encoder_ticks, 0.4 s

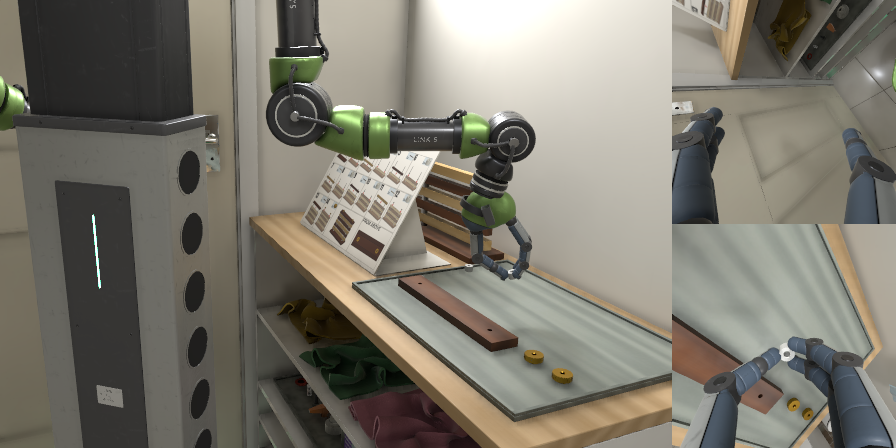R joints 79 -6 97 5 -108 6, 160 -579 94, 8 -38 -92, 6 -92 39, 6, tips 0 -12 145, 12 13 146, -12 11 146. L joints -9 -48 111 0 -53 -1, 236 193 66, 76 -13 -64, -63 11 -77, 126, tips 0 75 145, 12 -74 147, -12 -74 147. Torso joints 790. Base. Camera -929 -583 475, 92 27 -28, 29 -96 2
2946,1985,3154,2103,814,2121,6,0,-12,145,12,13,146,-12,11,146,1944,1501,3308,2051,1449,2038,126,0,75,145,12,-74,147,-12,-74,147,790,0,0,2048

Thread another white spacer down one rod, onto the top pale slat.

2737,2007,3259,2307,812,2786,0,0,-5,142,12,6,144,-12,5,144,1943,1501,3308,2052,1449,2039,126,0,75,145,12,-74,147,-12,-74,147,790,0,0,2048
